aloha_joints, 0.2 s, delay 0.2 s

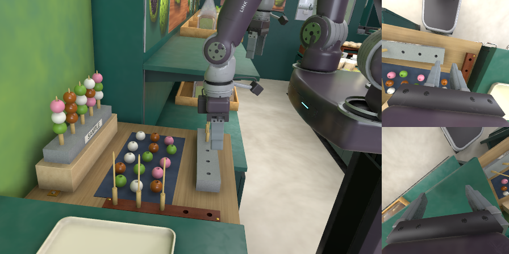R joints 54 1 13 129 1 37 -29, 219 -404 259, 0 0 -100, 43 90 0, 94. L joints -14 18 36 106 5 25 10, 350 107 126, -10 -1 -99, 0 100 -1, 26. Torso joints 781. Base. Camera 393 740 450, 3 -91 -42, -99 -8 9
[-0.248, 0.307, 0.629, 1.858, 0.083, 0.442, 0.169, 0.28, 0.941, 0.023, 0.221, 2.252, 0.009, 0.644, -0.500, 1.00, 0.781, 0.000, 0.000, 0.000]

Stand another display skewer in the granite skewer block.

[0.009, 0.457, 0.582, 1.688, 0.001, 0.513, -0.012, 0.28, 0.939, 0.022, 0.221, 2.252, 0.006, 0.644, -0.497, 1.00, 0.780, 0.000, 0.000, 0.000]
